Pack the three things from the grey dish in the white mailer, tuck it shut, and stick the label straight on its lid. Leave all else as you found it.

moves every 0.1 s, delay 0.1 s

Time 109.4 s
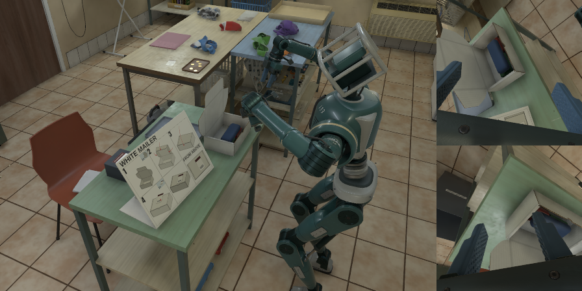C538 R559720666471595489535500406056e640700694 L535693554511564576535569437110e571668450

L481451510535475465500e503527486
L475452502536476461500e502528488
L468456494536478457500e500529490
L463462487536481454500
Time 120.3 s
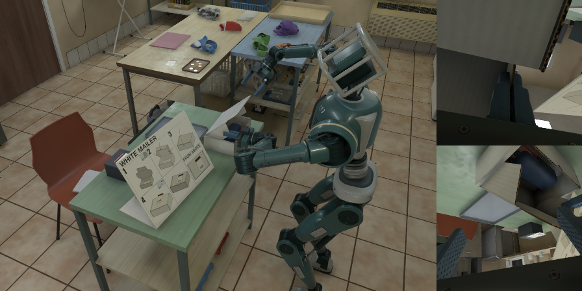C538 R536718651444577470552505415110e640689693 L507747598408504539461503408002e526721512

R480489478505478481500
R472498472504480483500
R467504469504482485500
R466507468504483486500
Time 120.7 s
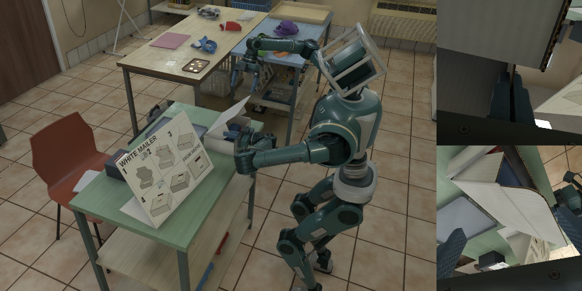C538 R526714639479590462577491437110e613681682 L507747598408504539461503408002e526721512

R470506472503485488500
R474505477503488490500
R479505481503490492500
R489512483502492494500
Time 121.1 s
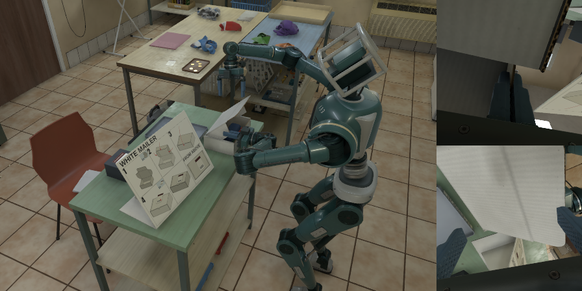C538 R514717627504593464587479455110e587681659 L507747598408504539461503408002e526721512

R500520485501495496500e491506487
R508523491501498498500
R511524494
R511526496
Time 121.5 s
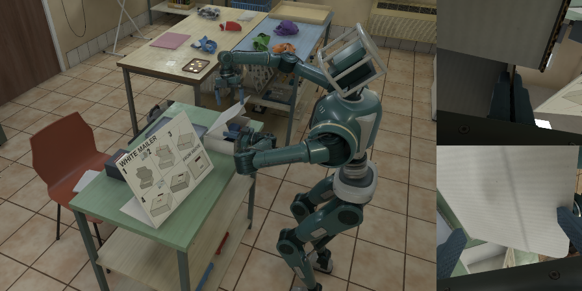C538 R515726621512593466588474461110e581684651 L507747597408504539461503408002e526721512

R508527497
R503527499
R500526501501500501497
R498519501501500502500
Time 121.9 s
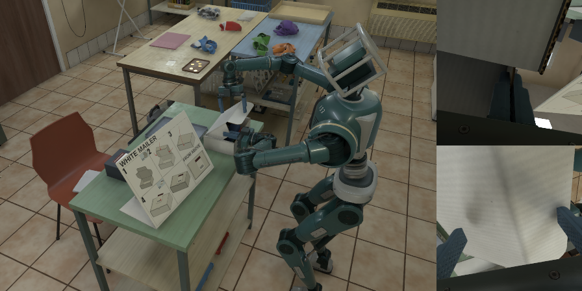C538 R518736620513593466588474461110e584688658 L507747597408503539461502408002e526721512

R498511502501500504492
R497506502502500504500e504497504
R496505503502501504493 L501499500
R496504502502501504500
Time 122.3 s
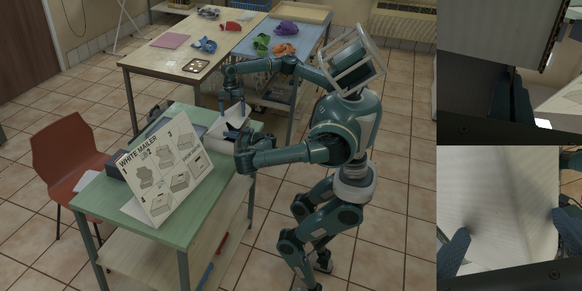C538 R517740620509594468589478461096e584690659 L507747597408504539461502408002e526721512

R496504503502500503493
R495504503
R496503502 L500499500501501500518
R497502502
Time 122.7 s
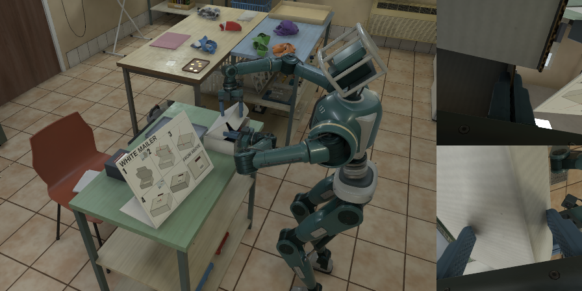C538 R516741621507595469590481461086e585690659 L507747597408504539462502408002e526721512

hold
L501501501500500500500
R498502500500501501500
hold
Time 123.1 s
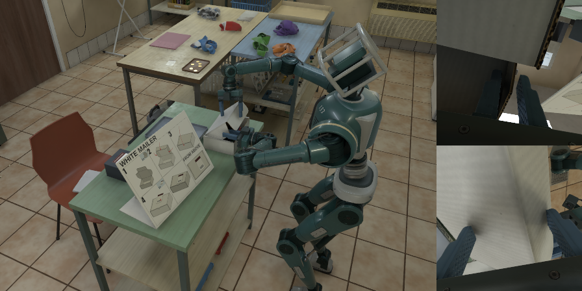C538 R515741621507595469590481461087e584690659 L507747598408504539461503408020e526721512

hold
L509500495e500499501
L520500491499500500520e500500501
R499502501 L527500488498502499500e500501497
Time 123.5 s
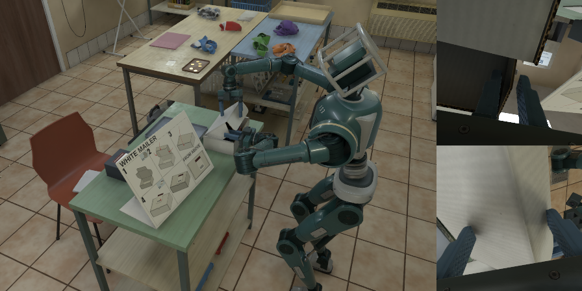C538 R515741621506595469590481460087e585690659 L510747596408504539461502408020e526721512

R499503501501500502494 L527499486495504497500e500499492
R499506500502500504500 L514497489489509494500e497483479
R500508500503500507491 L500495494484513491500
R501509500504500508500 L495495496482514490500
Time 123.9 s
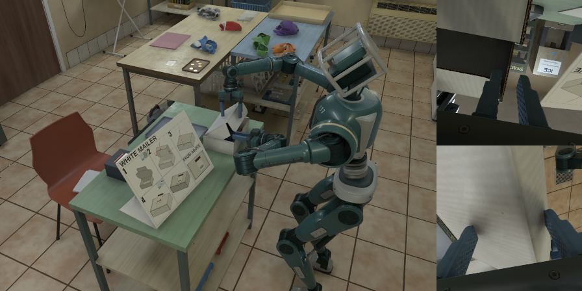C538 R515742621502596471591486460079e585689660 L519745591413515547451494413020e526718508

R501509500503501507495 L495495496482515490500
R500509501503501507500 L495494495482515490500
R501509500503500506497 L496494494482515490500e509461472
R500509501502500505500 L496494494482515490500
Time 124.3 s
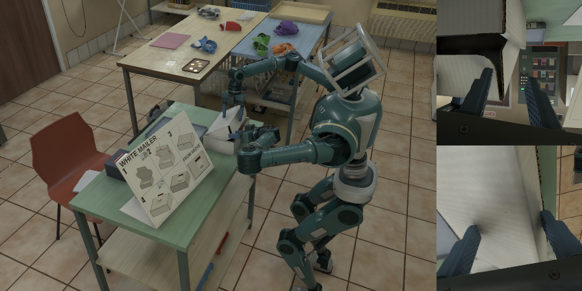C538 R516744621490597476591499459072e589689665 L517743589430541558431480430040e527703492

R501509500501500504500 L495494494481515489500
R501509500501500503500 L495494493481515489500
R501510500501500502500e503498503 L497494493482515489500
R501510500501500501500 L497494492482515489500
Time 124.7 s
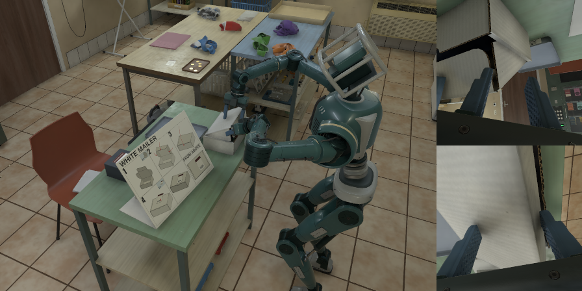C538 R517747620483596479591507459072e592689668 L516740586452567556414476455040e532687484

R501510500501500501500 L496494492482515490500
R501511500501500501500 L496494492482515490500
R502510500500500500512 L498493491481515490500
R504509499499500497500 L498493490481515490500
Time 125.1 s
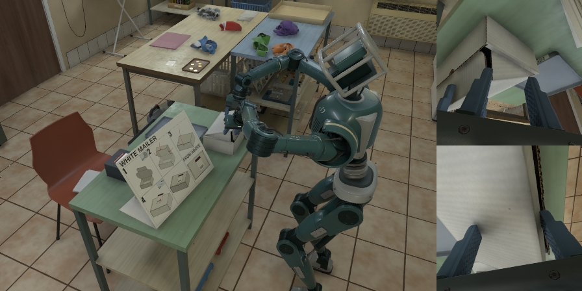C538 R518749620480596481591511460072e593688669 L514737583475586544404481482040e535676484

R506507498497500494522 L498493491482515489500
R507508497497500492500 L498493491483514490500
R507506497497500493512 L498494493486512492500
R507505497496500493500 L498495494489509494500
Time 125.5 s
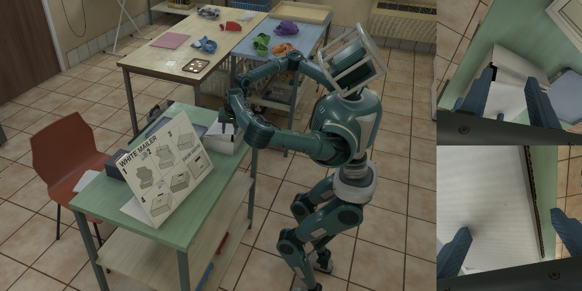C538 R520751619487597478591503460100e592689669 L513733579496597523400494507040e533674492

R505506498496501493500 L499496495492507496500
R504507498497501493500
R502506499498500494500 L500500499
R501506500498500495500 L500500500499500500500
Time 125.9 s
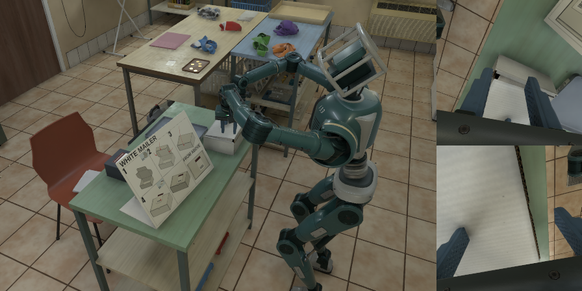C538 R522753618495596474591494459104e591692668 L513732577502599514401500516040e532673497

R501506500
R501505500 L499501500500500500500
hold
R501503500500500498500 L500500500
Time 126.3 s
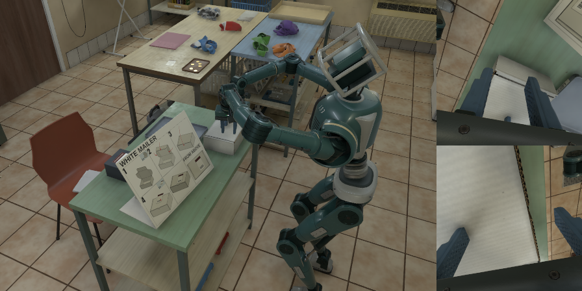C538 R522754618497596473591491459104e590693668 L513732577503599513401500516040e532673498

hold
hold
hold
R501504500
R501505500
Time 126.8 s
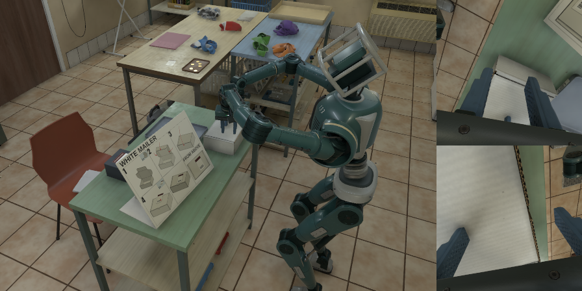C538 R522754618498596473591491459104e590693667 L513732577503599513401500516040e532673497

hold
hold
hold
R501493500
R501484501499500499460
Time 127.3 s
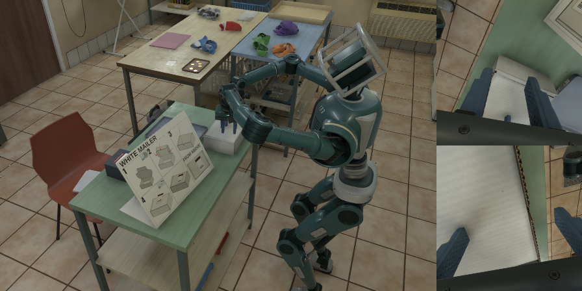C538 R522755618498596473591491459104e590693667 L513732577502599513401500516040e532673498

R499476509498500501460e507489505
R498474519497501504460e512490511
R497476528495501506460e517494516
R497479533494500507460
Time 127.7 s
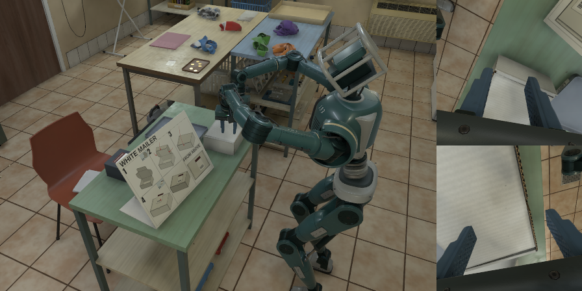C538 R522746622495595471591492459080e593690670 L513732577502599513401500516040e532673497

R496482532495500507460
R497485527496500506460
R498488521497500504500
R499491516498500503500
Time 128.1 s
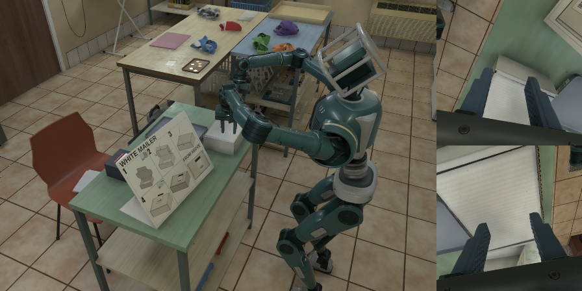C538 R520737636486592463591498460044e601690677 L513732577503599513401500516040e532673497

R499496508
hold
hold
hold
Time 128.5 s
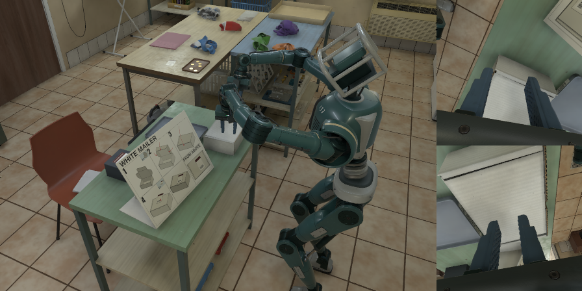C538 R520735640483591461592500460022e603690679 L513732577502599513401500516040e532673497

hold
R498501502500501501500
R494503506501503503500
R489506512502506505500
R483508519504508508500
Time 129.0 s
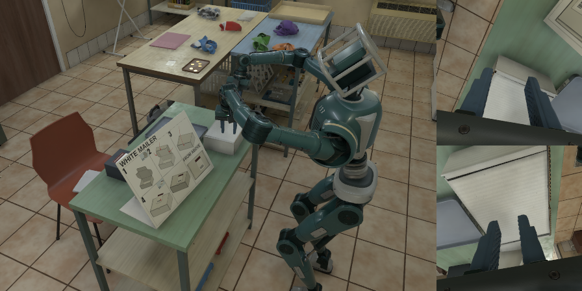C538 R519736641480591463591502458022e603691679 L513732577503599513401500516040e532673497

R477509526505510511500
R473510532506512514500
R471509538507513517500
R470506543508513519500
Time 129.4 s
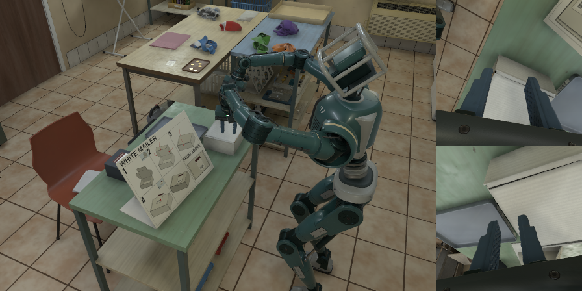C538 R509740652461588473581519445022e605693680 L513732577502599513401500516040e532673497

R470503547509512521500
R472499548510511524500
R476495547511509525500
R481491543511505525500e511507507
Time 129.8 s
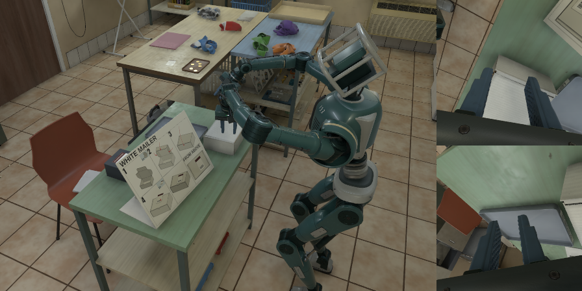C538 R496741673432573494559550436022e608698683 L513732577503599513401500516040e532673497

R485488537511502526500
R490486529511498525500
R497487519510494523500e513511507 Le499500500
R504489514510491521500e515508507
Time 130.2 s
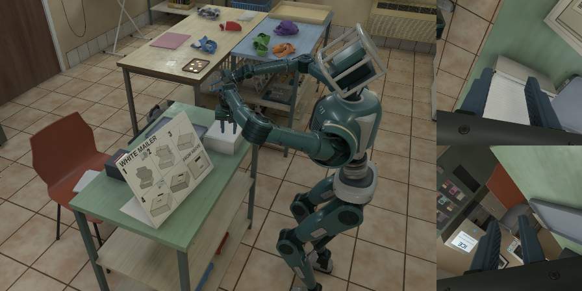C538 R489736689410543506533577445022e614702686 L513732577503599513401500516040e532673497

R511493512510489518500 Le501497500
R517498510510488515500
R520501506510487512500e516510506
R523505501509486510500
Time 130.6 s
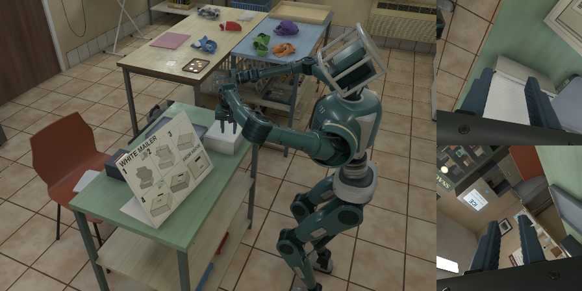C538 R493733694401516495516591462022e621706690 L513732577503599513401500516040e532673498

R524509497508486507500
R523509496507487505500
R521510495505488503500e509506502
R519510495504490501500
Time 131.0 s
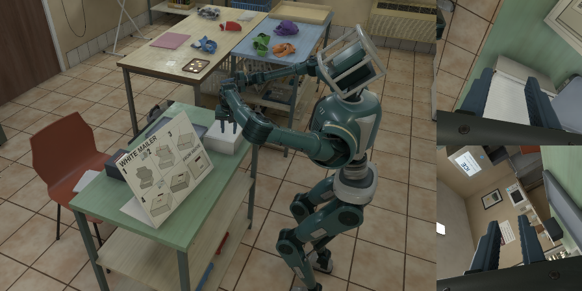C538 R504736694403506477512597477022e627708692 L513732577502599513401500516040e532673498

R515509496503493500500
R510506497502495500500
hold
R501500500500499500500
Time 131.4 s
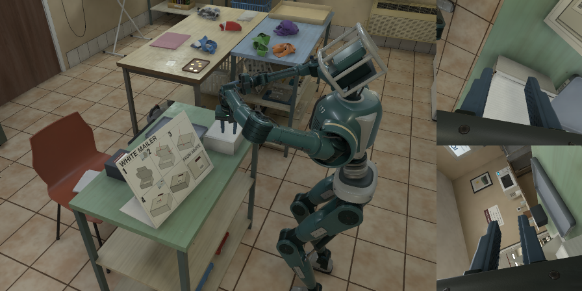C538 R511740692406507466513598483022e630710692 L513732577503599513401500516040e532673498

hold
hold
hold
B502501506
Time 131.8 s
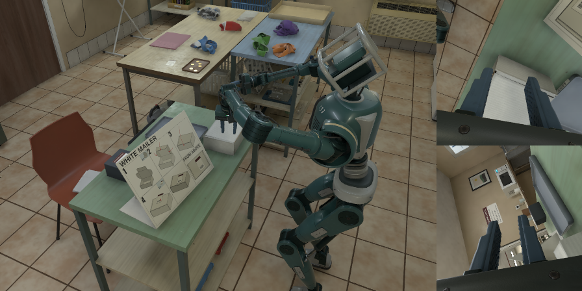C538 R511740692407507465513598483022e630710692 L513732577503599513401500516040e532673498

B505503517
B509505530
B513508542
B516510552
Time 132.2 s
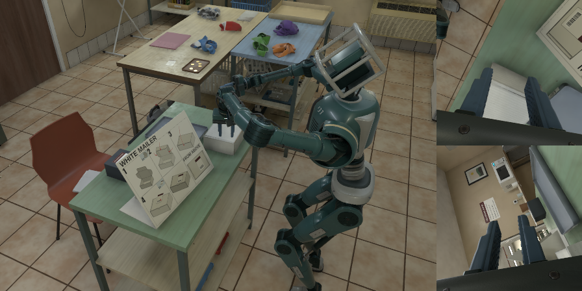C538 R499740683409506459514598484022e621710692 L509732569501599513400500509040e533673492

B519512560
B521513567
B522514572
B522515574
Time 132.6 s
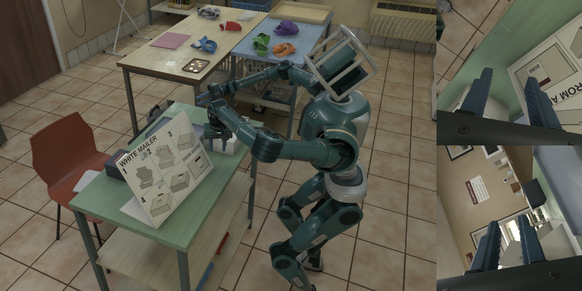C538 R468740653419507442517598487022e588710685 L499732542499599514400500490040e537673473

B522515574
B521514571
B520513567
B518512559
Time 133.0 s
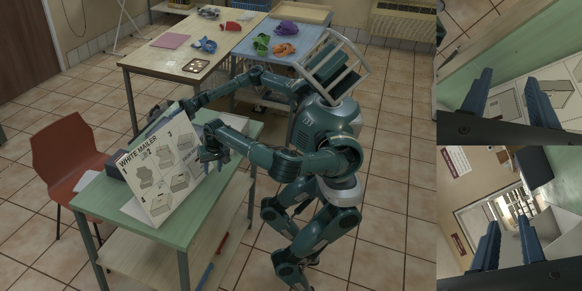C538 R440740610434507425519598492022e549710668 L495732509496599513405500468040e548673450

B516510551
B512507540
B509505529
B505503517
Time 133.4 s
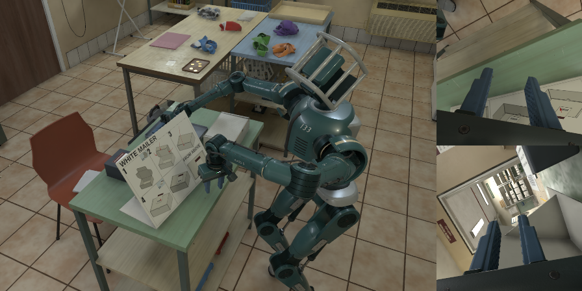C538 R427740579446507416520598495022e525710651 L497732487494599513411500455040e559673436

hold
hold
hold
hold
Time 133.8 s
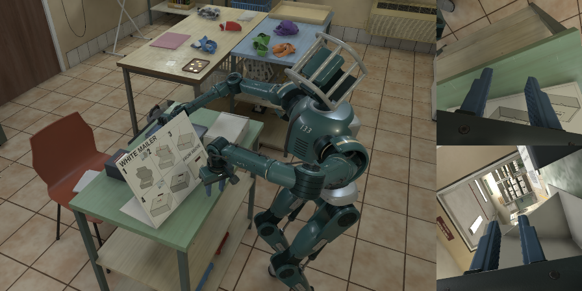C538 R426740575447506415520598495022e521710648 L498732485494599512412500453040e561673433

hold
R496509496
R492518491
R489524488
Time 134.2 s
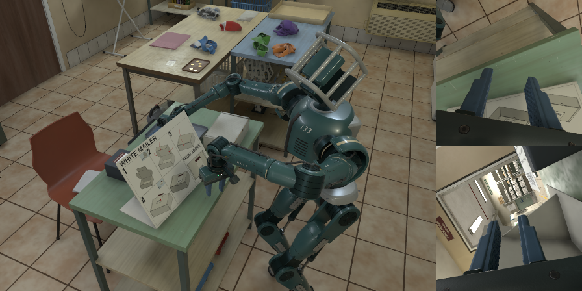C538 R425743574447507415520598495022e520711647 L498732485494599512412500453040e561673433

R488525487
R490523489
R492519491500499500500
R495511495
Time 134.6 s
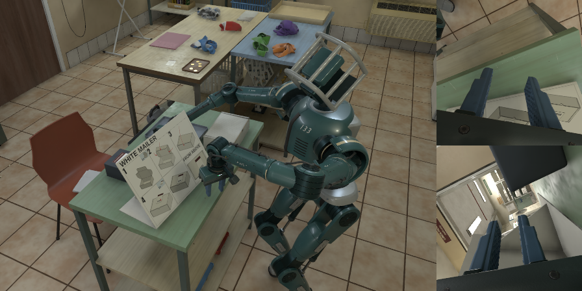C538 R420753569448506415521598495022e515718638 L497732485494599512412500453040e561673433

R498504498
hold
hold
R496500493
R493501486
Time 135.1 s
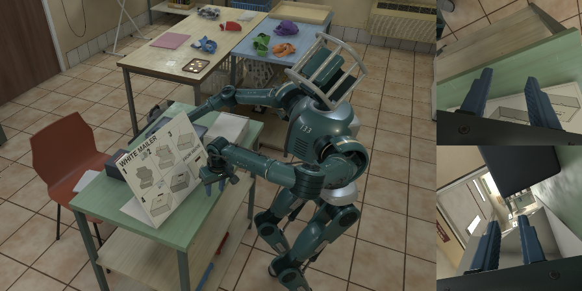C538 R419755568448506415521598495022e514720634 L497732485494599512412500453040e561673433

R492502482
R491502483
R491501484
R492501486
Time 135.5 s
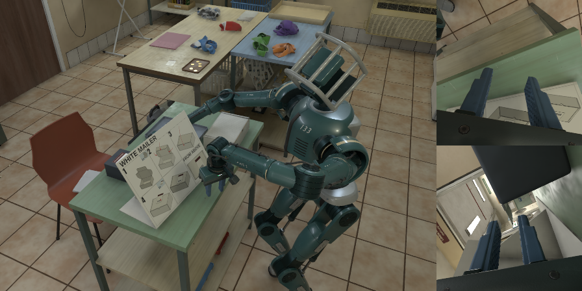C538 R416756561448506415521598495022e511722627 L497732485494599512412500453040e561673433

R495501492
hold
hold
R500500500500500501478
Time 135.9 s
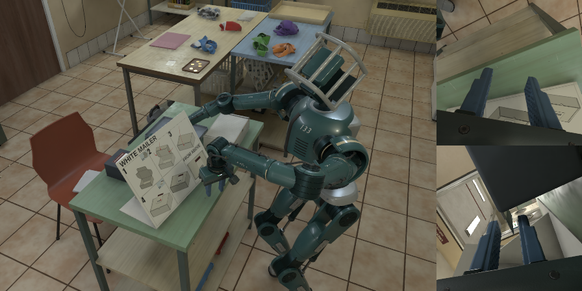C538 R414756557448506415521598495022e509723622 L497732485494599512412500453040e561673433

hold
hold
hold
hold
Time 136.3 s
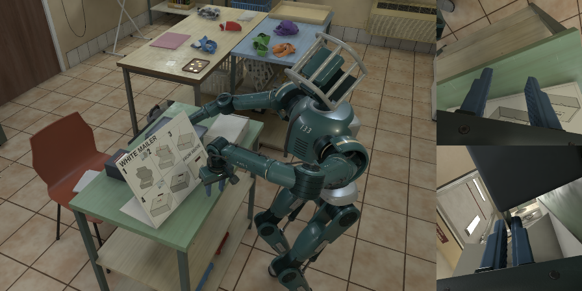C538 R414756557448506415520598495003e509723622 L497732485494599512412500453040e561673433

hold
hold
hold
R499496501
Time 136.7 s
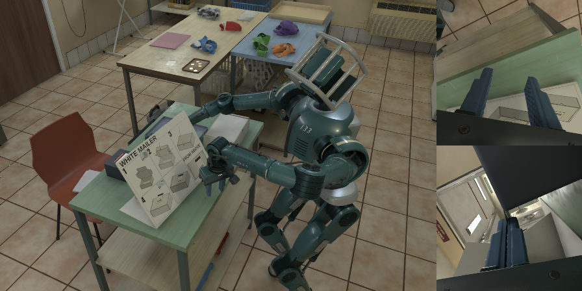C538 R414755557448505415519598494000e509723622 L498732485494599512412500453040e561673433

R498487502
R498476503
R500472505
R504470507500501499500e504476520
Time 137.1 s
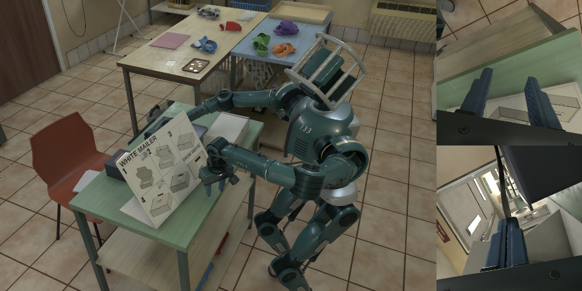C538 R413748558448506415520598495000e509719624 L497732485494599512412500453040e561673433

R507471508
R507475507
R506482505
R503490503
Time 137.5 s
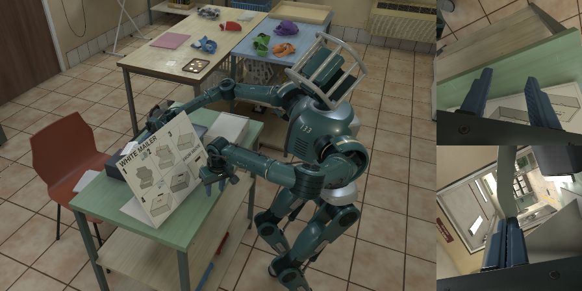C538 R416736561447506415521598495000e511710633 L498732485494599512412500453040e561672433

hold
hold
hold
B499500499
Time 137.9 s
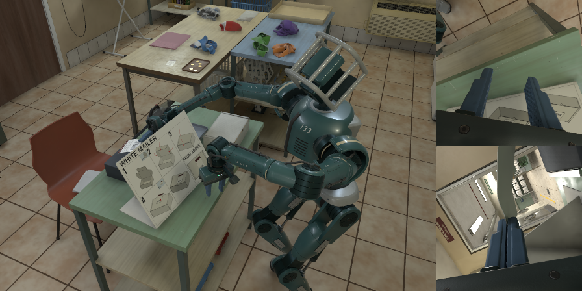C538 R416735561448506415521598495000e512708635 L497732485494599512412500453040e561672433

B498497493
B494491481
B490485468
B486480456
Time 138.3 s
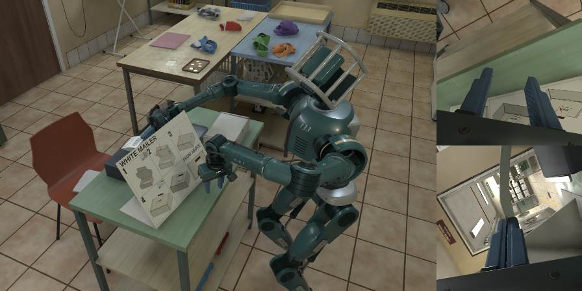C538 R418735571444507417520598494000e515708639 L496732492494599513410501456040e559672436

B482475446
B479472438
B477470432
B476468428
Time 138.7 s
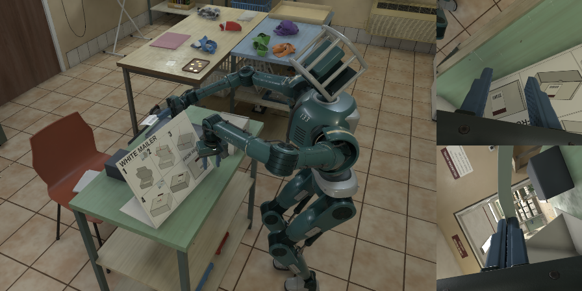C538 R431735617431506428519598490000e537708664 L494732525497599513404501473040e547672457

B476467427
B476468429
B477470432
B479473439
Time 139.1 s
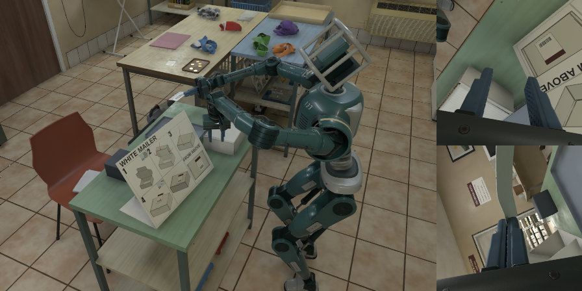C538 R464735676415506448516598486000e582708699 L502732572500599513400500498040e535672497

B483477447
B487481457
B490486469
B494492482
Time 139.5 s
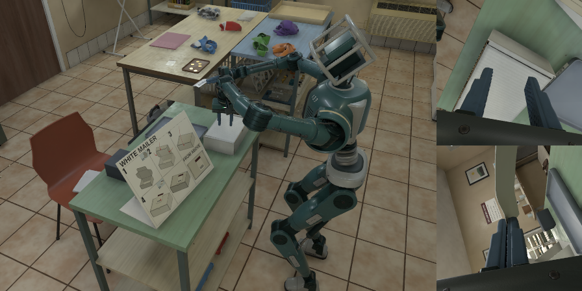C538 R486735703409506459514598484000e604708709 L510732594502599513401500510040e534672514

hold
hold
hold
hold
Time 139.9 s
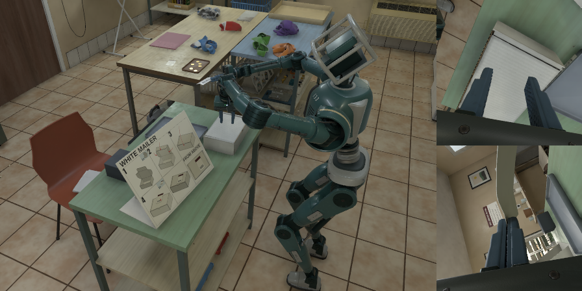C538 R489735706408506461514598484000e610708711 L511732597502599513401500512040e534672518

hold
hold
hold
R505500491500497500500 L499500501499501500530
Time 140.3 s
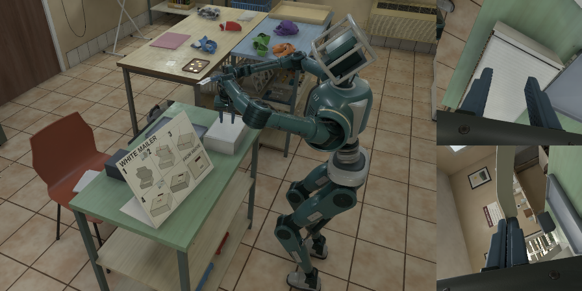C538 R489735706408506461514598484000e610708711 L511732597502599513401500512040e534672518

R510500480500494500500 L498499503499502500500
R516501469499491500500 L497499504499503501500
R520501460499488501500 L495499504498504501500
R524501454499486501500 L494499505497505500500
